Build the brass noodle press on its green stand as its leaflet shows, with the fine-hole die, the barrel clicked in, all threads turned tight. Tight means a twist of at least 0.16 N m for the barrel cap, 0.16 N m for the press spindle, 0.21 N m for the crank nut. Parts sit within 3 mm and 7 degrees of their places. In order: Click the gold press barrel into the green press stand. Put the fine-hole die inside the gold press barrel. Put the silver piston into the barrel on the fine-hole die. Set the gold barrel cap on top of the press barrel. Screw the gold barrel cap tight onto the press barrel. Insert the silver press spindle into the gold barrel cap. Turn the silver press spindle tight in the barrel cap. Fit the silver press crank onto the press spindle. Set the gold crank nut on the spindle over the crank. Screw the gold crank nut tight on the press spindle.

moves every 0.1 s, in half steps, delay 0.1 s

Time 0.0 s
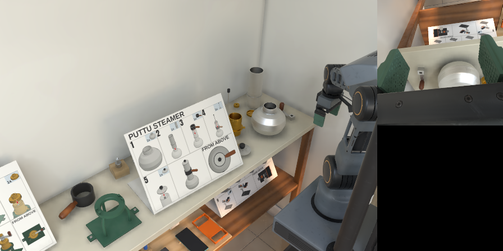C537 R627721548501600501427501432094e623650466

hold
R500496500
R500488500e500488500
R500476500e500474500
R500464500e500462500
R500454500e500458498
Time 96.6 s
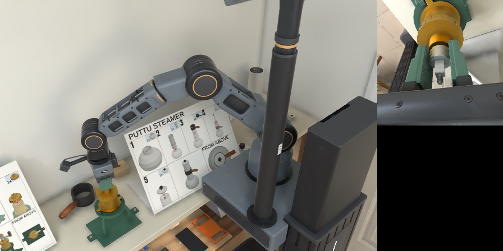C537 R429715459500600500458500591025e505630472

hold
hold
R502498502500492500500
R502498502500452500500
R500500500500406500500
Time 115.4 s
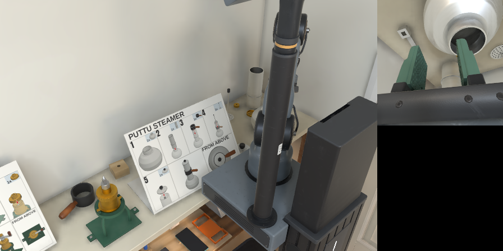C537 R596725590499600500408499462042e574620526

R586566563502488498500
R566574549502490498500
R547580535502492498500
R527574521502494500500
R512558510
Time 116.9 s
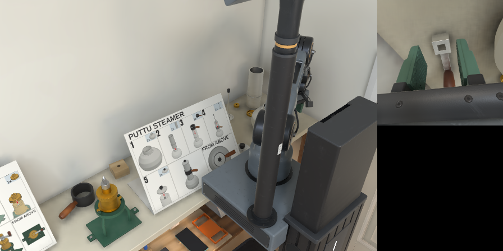C537 R614755605500600499412500452042e588649547

R497538503
R498528502
R500520500
hold
hold
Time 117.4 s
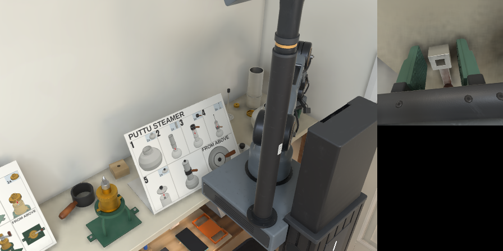C537 R613762605500600499412500453042e589653549

R500500500
R500500500500500500460
R500500500500500500460
R500500500500500500460
R500500500500500500464
hold
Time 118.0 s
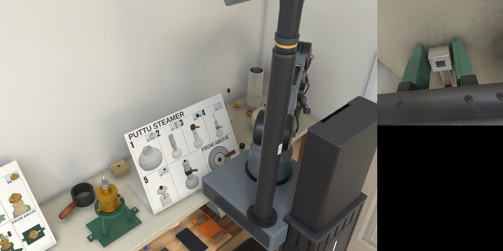C537 R613762605500600500412500453027e589654549

hold
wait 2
R500486500
R500466500500502500500
R496436499502506500500
R490410494500512500500
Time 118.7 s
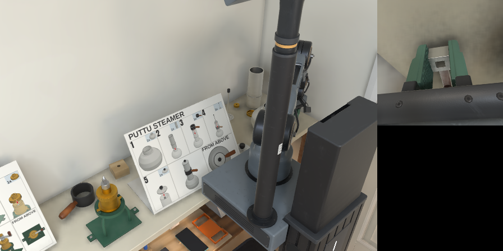C537 R613759605500600500412500453024e588652549

R478396483500516500500
R463396471500520500500
R441406456500524500500
R423416441498528500500
R410432430498530500500
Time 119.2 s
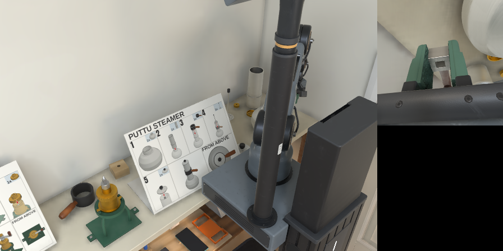C537 R603732598501600501405501470024e578627534

R405442425498530500500
R400450422498530500500
R400452422498528502500
R400452420500528502500
R400452420500530500500
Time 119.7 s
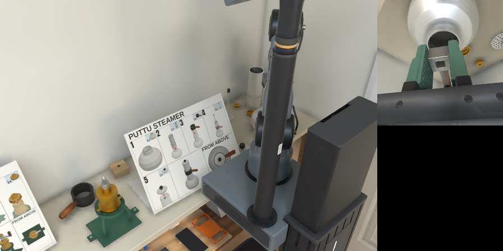C537 R580719581501600500400501493024e568614519

R398452422498530500500
R398452422498528500500
R400452422498528502500
R400454420498528502500
R398458420498528500500
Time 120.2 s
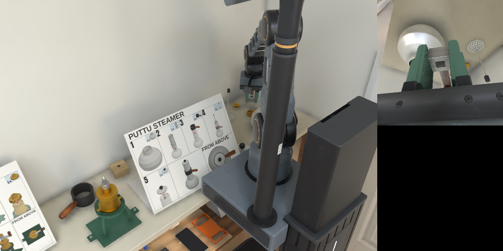C537 R554707562501600500402501519024e560606494

R398462420498528500500
R398466419500526502500
R397470417500524502500
R397476415498522500500
R397482415498520500500
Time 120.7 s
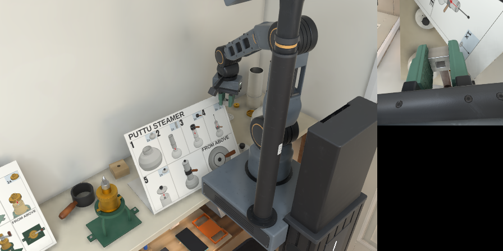C537 R525697539501600501410500543024e565605477

R397486415498518502500
R396490411498516502500
R396496411498516500500
R396502411498514500500
R396506411498512500500
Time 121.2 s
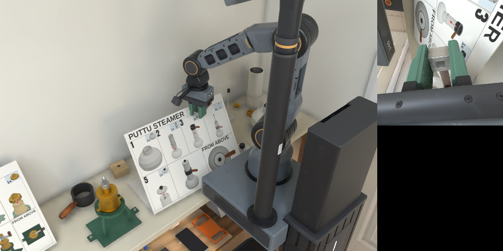C537 R498694517501600500418501557024e562605482

R396508411498512502500
R395508409500512502500
R395508409500512500500
R398510410498510500500
R396510411498510500500
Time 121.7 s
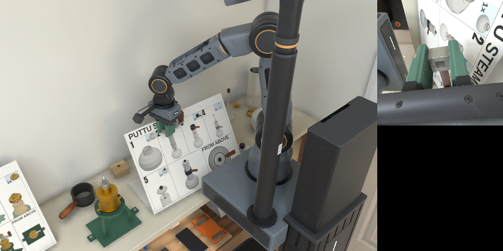C537 R473696497501600501424500564024e547607485

R396510411498512502500
R395510409500512502500
R397510408500510500500
R400512410500510500500
R406516419498510502500
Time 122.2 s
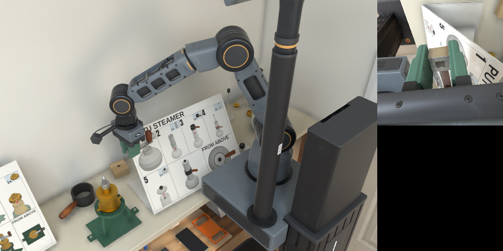C537 R447698474501600500430500572024e523615479

R418518428498510502500
R444520451
R469522472500504500500
R487514489
hold
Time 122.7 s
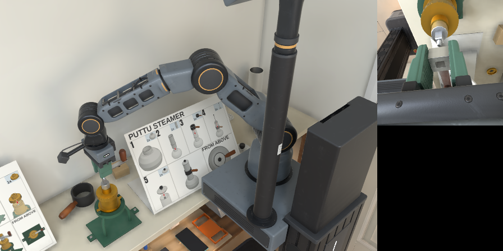C537 R429702459501600500435500576024e508626473

hold
hold
R500504502500498500500
R500508500500494500500
R500510500
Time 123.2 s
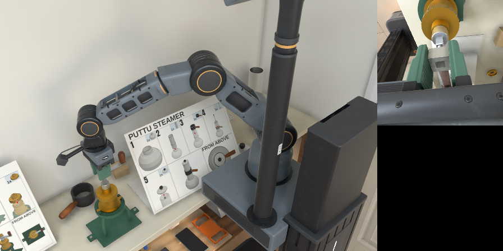C537 R428703459500600500435500576024e507627473

R502510500
R502510502500498500500
R500510500
R500510500
R500510500
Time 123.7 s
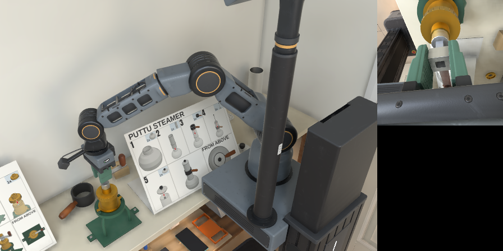C537 R428706459500600500433501574024e507628472

R500512500
R500512500
R500512502
R502510502
R500512502
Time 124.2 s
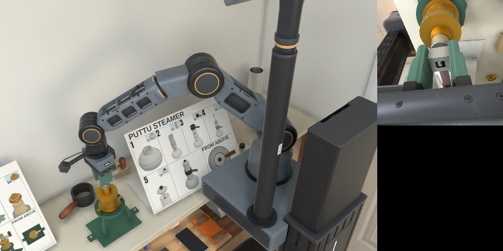C537 R428710459500600499433501574024e506629472

R500512500
R500510500502500500500
R500506500
hold
hold
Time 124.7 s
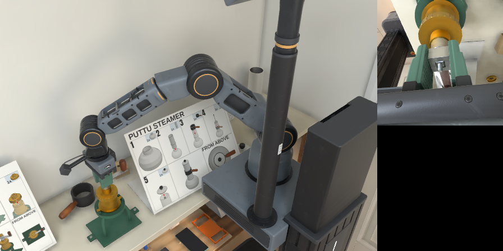C537 R428712459500600500433500574024e505629472

R500500500
hold
hold
hold
R500500500500500500516
R500502502
R500504502
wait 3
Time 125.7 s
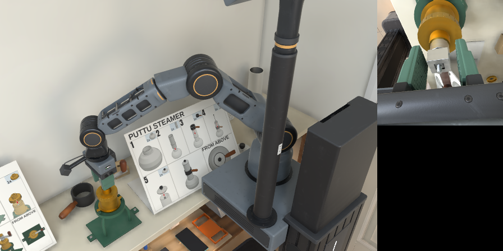C537 R428712459500600500433500574040e505629472

R500494500
R500480500
R503460503500500500506
R511436514
R526426533
R549434561500500498500
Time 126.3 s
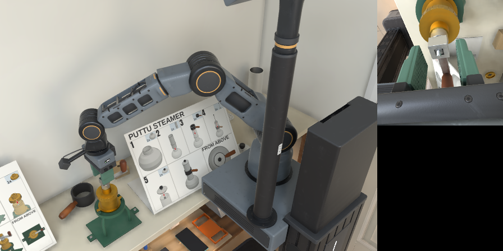C537 R429705460500600500433500574045e508626473

R568454583
R579472597502500498500
R584484600503500497500
R584490602
R585492604503502497500
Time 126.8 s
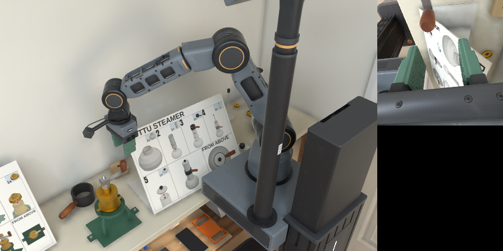C537 R447693480501600501433500574046e525614481

R585490604
R585490604503500495500
R585490604
R585492604
R583492602503500497500
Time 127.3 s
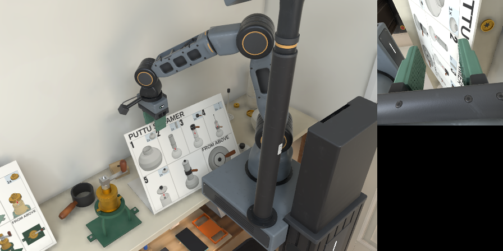C537 R469691506503600502433500575046e543607487

R583492602
R583492604503500497500
R585490604
R585490604503502497500
R583492604
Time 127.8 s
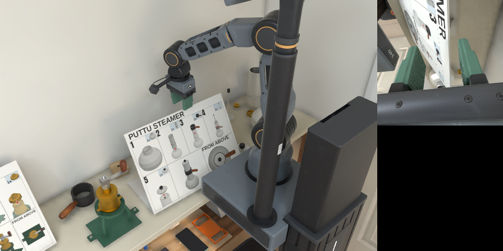C537 R494688535505600504434500575046e555606487

R581496607503500495500
R582502609
R580508609503500497500
R576516610503500497500
R572526611503500497500
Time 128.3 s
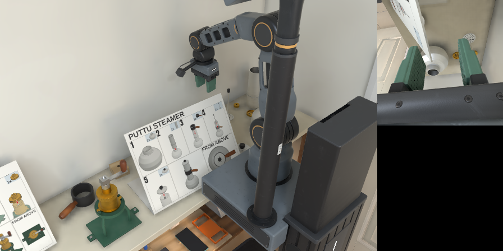C537 R516688562507600505434500575046e554606495

R568536612503500497500
R564544611503500497500
R558552610503500497500
R553562609503500497500
R549570608505500497500
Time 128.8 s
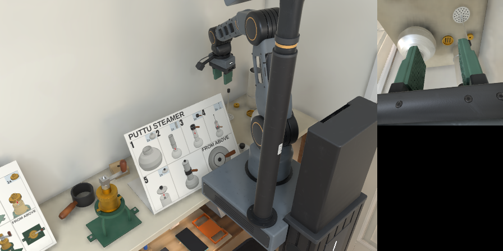C537 R531697586509599506434501575046e551611511

R544578603
R537580600503500497500
R537584600
R536588596503500497500
R534594587
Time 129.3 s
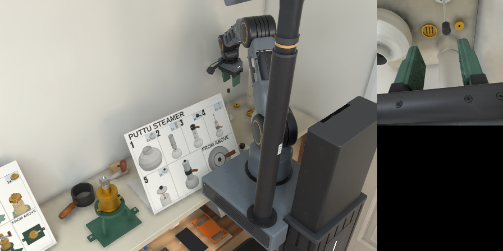C537 R543716612511599508434501575046e551627535

R526594572
R520592553504500499500
R512588536
R507588523
R505580515
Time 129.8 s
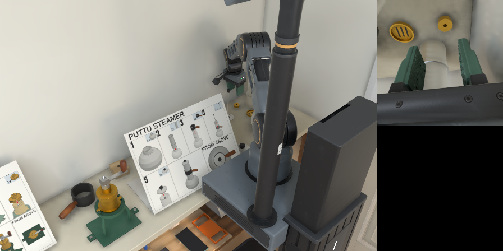C537 R550739629512599509434501575046e552647552

R503562505
R500538502
R498518500
hold
hold
